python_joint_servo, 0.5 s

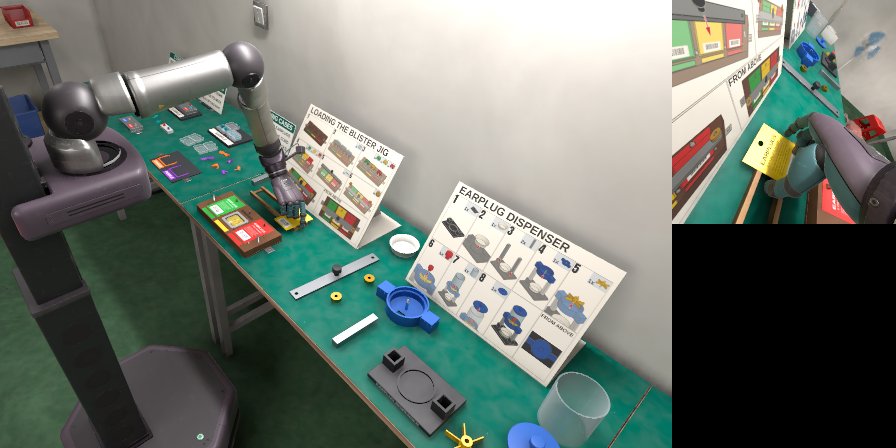R joints 11 82 26 78 98 -64 -25, 550 -49 823, -1 0 -100, -5 -100 0, 52, tips 15 1 124, 15 93 125, 6 43 74, -10 40 66, -22 39 59. Torso joints 863. Base. Camera -114 -956 1683, 54 57 -62, 76 -65 5
arm.servo_j([0.186, 1.437, 0.461, 1.362, 1.704, -1.118, -0.438])
arm.gripper.move(0.052)
arm.move_thumb(0.015, 0.001, 0.124)
arm.move_index(0.015, 0.093, 0.125)
arm.move_middle(0.006, 0.043, 0.074)
arm.move_ring(-0.010, 0.040, 0.066)
arm.move_little(-0.022, 0.039, 0.059)
torso.move(0.863)
base.move(0.000, 0.000, 0.000)

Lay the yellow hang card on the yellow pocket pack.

arm.servo_j([0.185, 1.442, 0.460, 1.358, 1.702, -1.116, -0.438])
arm.gripper.move(0.042)
arm.move_thumb(0.015, 0.007, 0.124)
arm.move_index(0.015, 0.086, 0.125)
arm.move_little(-0.021, 0.039, 0.059)
